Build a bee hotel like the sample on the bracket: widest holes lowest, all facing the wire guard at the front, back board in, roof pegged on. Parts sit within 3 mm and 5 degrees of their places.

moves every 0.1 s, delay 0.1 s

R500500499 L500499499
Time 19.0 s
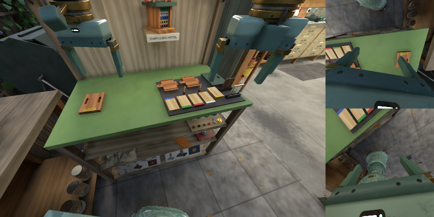C546 R546540314500600500600500490110e604501273 L453544327500600500401500510110e394506289 E505546

E510496
E536485
R500499500 L500500500 E567472
E591462
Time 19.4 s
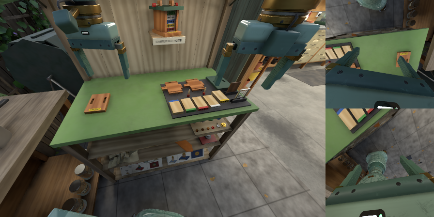C544 R552541309500600500599500483110e607502265 L461544329500600500402500518110e399506296 E510544

E596460
E579468
hold
hold
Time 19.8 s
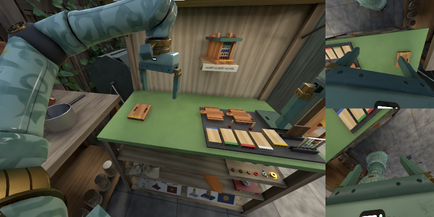C536 R577544283500600500585500448110e612505221 L500548335500600500415500553110e430510327 E531536

hold
hold
hold
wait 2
R503501499500501501460 L504500495500500500460
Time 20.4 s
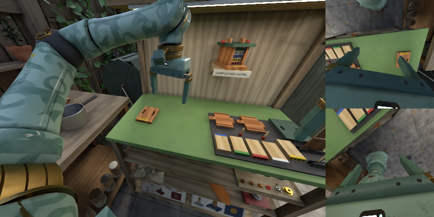C535 R580544279500600500583500444110e612505216 L505548335500600499417500556110e435510330 E534534

R508502499501503503460 L510499490500500500460
R517505498501506506460 L520499482500500500460
R526509496501509508461 L528499475500500500487
R536514493502513511500 L532500471
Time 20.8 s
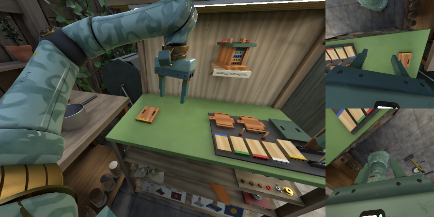C535 R584545279496600500580504440056e614508214 L509548331500600499417500556068e439508330 E534534

R543518490503516513500 L531499472
R550523484503519514500 L523499478
R554528479502521514500 L514499486
R555531473501523513500 L506500493
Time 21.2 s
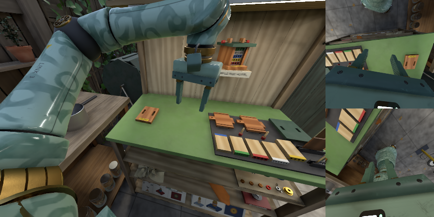C535 R601553275478597507563520424030e621519201 L521548320500600500417500556064e450504328 E534534

R554533467501523512500
R549534463501522510500
R543532462500521509500
R534526465499517506500
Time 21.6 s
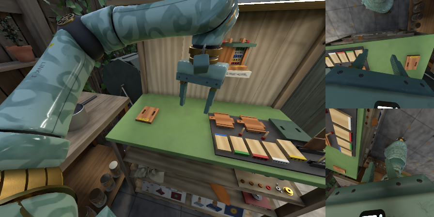C535 R624567262464591519530530409030e624532183 L523548318500600499417500556064e452504328 E534534

R525521471499513504500
R516514480499509503500
R510508487500506502500
R504503493 L500499500
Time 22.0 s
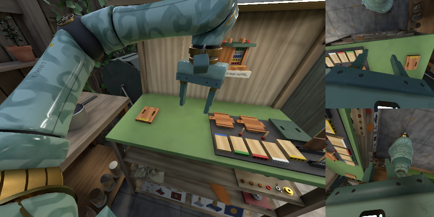C535 R636577250461589526508531405030e623538172 L523548318500600499418501557064e452504328 E534534

hold
hold
hold
hold
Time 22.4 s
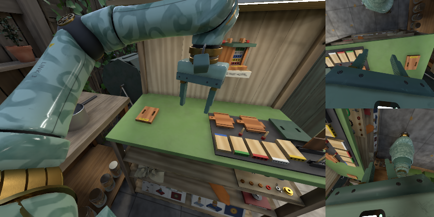C535 R637577248461588527505531405030e623539170 L523548318500600499418500557064e452504328 E534534

hold
R500499500 L499499499
hold
R499499500
R499499500
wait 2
L500500500
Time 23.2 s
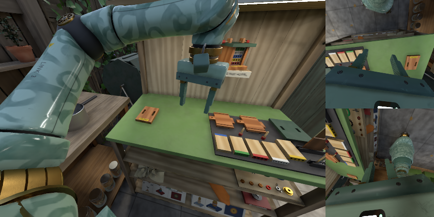C535 R637577248461588527505531405030e623539171 L523548318500600499418500557064e452504328 E534534

L502501500500499499500
L505502499500499497500
L508503499499499495500
L510504499498498494500
L513505500498498493500
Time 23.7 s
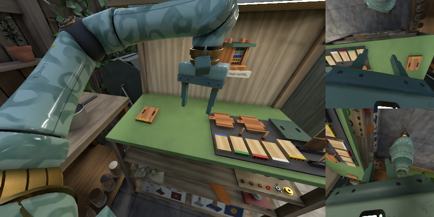C535 R637577248461588527505531405030e623539171 L525549318504600499417504555064e452505329 E534534

L516505500499498491500e499505503
L520505500498498489500e498506503
L523504500498497487500e499510505
L526504502498497485500e498512506
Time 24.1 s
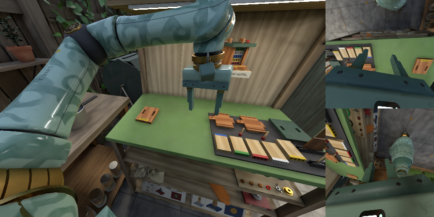C535 R637577248461588527505531405030e623539171 L532551318516599496416516553064e452508330 E534534

L529502503498498483500e497512506
L531500503498499481500e497515507
L533498503498499479500e498516507
L535494504499499477500e497517507
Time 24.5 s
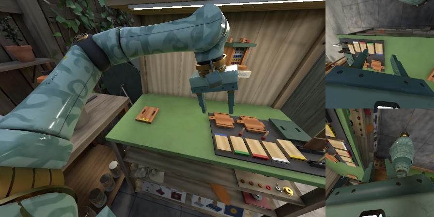C535 R637577248462588527505531405030e623539171 L544552319539592493421537549064e452513333 E534534

L536490504500500475500e495515506
L535485504500501473500e494516506
L533480504501502471500e496519507
L531475505502502470500e496522506
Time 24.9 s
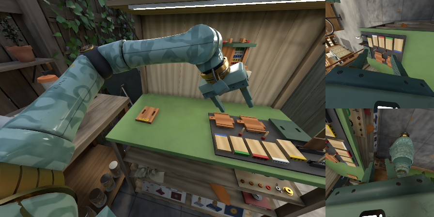C535 R637577248462588527505531405030e623539171 L559548321568573492438562548064e451519335 E534534

L528468506506503468500e496519505
L523460507512504467500e495516504
L516455505517506467500e496513503
L510453500520507468500e496509502
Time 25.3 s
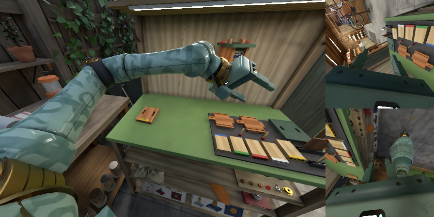C535 R637578249461588527505531405030e623539171 L571536323593537493473578556064e450527337 E534534

L503453493522509469500e497506501
L496456483524511469500e495509502
L490461474526514470500
L485471465527516474500
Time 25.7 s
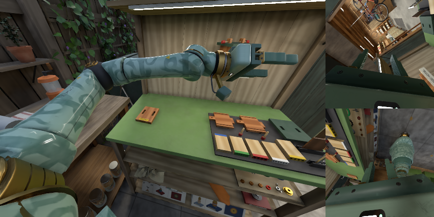C535 R637577249462588527505531405030e623539171 L573516320599496485514559579064e448530338 E534534

L483480459529517478500e501502500
L481492452532518482500e503497499
L480505449533519485500e503495499
L479517451533520488500e503498500
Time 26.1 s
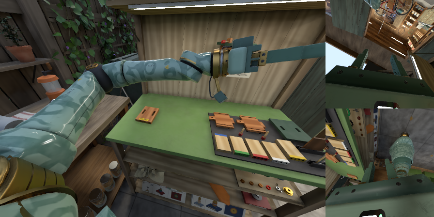C535 R637577249462588527506531405030e623539171 L566508304587477456548513587064e448531338 E534534

L477526455534520491500e504495499
L475534460534520494500e502495499
L474542466534521497500e504495499
L474549475533520500500e504495499
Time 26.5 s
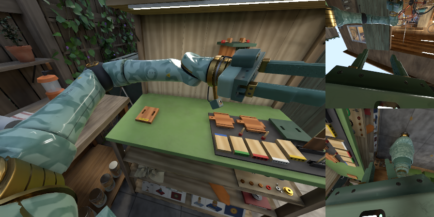C535 R637577248461588527506531405030e622539171 L556518285567495426569466564064e449530338 E534534

L475553486533518502500e503491498
L474554495533517504500e504492498
L474553503532516506500e503495499
L476550511531513507500e504493498
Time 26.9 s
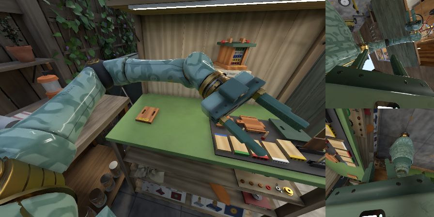C535 R637577248461588527505531405030e623539171 L546540278545533417581446522064e450528337 E534534

L478547518530511508500e503493498
L479542524529509509500e505494498
L481537528528508509500e505494498
L483532531526506509500e504493498
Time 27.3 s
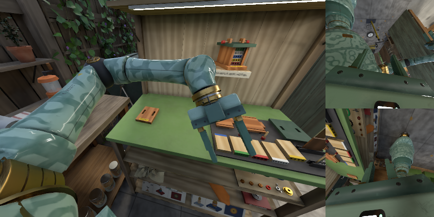C535 R637577249462588527505531405030e623539171 L536560285527569433587453486064e451526337 E534534

L484526532524504509500e504495498
L485521532523503509500e502497499
L487515532521502508500e503494498
L488512530519500507500e502495498
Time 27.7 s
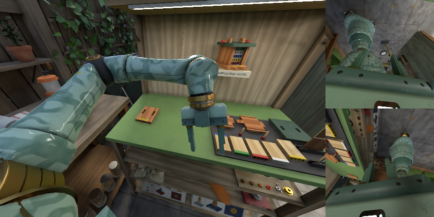C535 R637577248462588527505531405030e623539171 L530572299514591460590472467064e452525336 E534534

L489509528518499506500e502495499
L491506525516499506500e503496499
L493504521513499505500e503496499
L494502518511499504500e501497500
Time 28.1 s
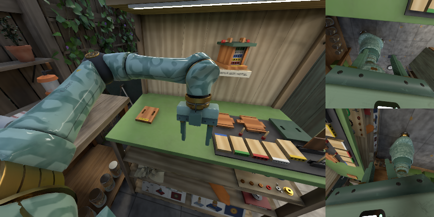C535 R637577248461588527505531405030e623539170 L525575310505599484592489462064e452522336 E534534

L494501515509499503500e501498500
L495500511507499502500e501499500
L497500508505500502500e501499500
L498500505504500501500
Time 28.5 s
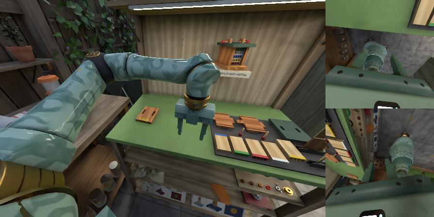C535 R637577248462588527505531405030e623539171 L523577317501600497593498463064e452523336 E534534

hold
hold
hold
L500497500
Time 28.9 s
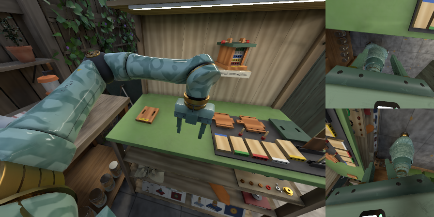C535 R637577249461588527505531405030e623539171 L523577319500600500593500463064e453522336 E534534

L500495499
L500496499
hold
hold
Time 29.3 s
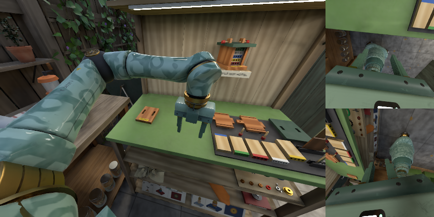C535 R637577249461588527505531405030e623539171 L523576319500600500593500463064e453521336 E534534

hold
B501499500
B504496501
L500499500 B507493502
B509490503
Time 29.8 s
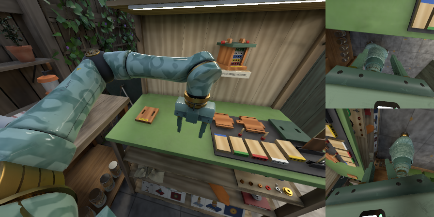C535 R637577249462588527506531405030e622539171 L523576319500600500593500463064e453522336 E534534

B511487504
B514484505
B516482505
B518480506
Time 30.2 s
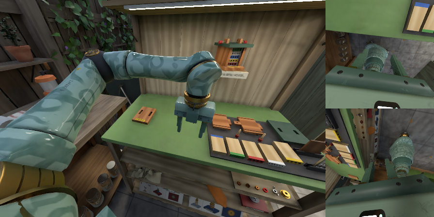C535 R637577249462588527505531405030e622539170 L523575319500600500593500463064e452521336 E534534

B521478507
B522476507
B524473507
B525472508
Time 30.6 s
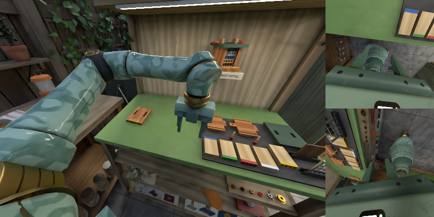C535 R637577248462588527505531405030e621539170 L523576319500600500593500463064e451521335 E534534

B526471508
B527471508
B528470509
B528470509
